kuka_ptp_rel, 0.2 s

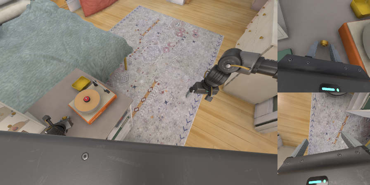R joints 78 44 -102 100 -70 -12 145, 482 -299 135, 1 -1 -100, 0 100 -1, 110. L joints 26 61 -118 111 75 -60 -109, 309 501 17, 60 37 -71, 53 -85 0, 39. Torso joints 853. Base. Camera 117 36 755, 51 2 -86, 8 -100 2

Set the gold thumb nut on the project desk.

R: PTP_REL {A1 -0.04, A2 0.06, A3 -0.01, A4 -0.08, A5 0.08, A6 0.03, A7 -0.14}
L: PTP_REL {A1 -0.01, A2 -0.07, A3 0.01, A4 0.05, A5 0.20, A6 -0.07, A7 -0.24}
L: GRIP(42.0)
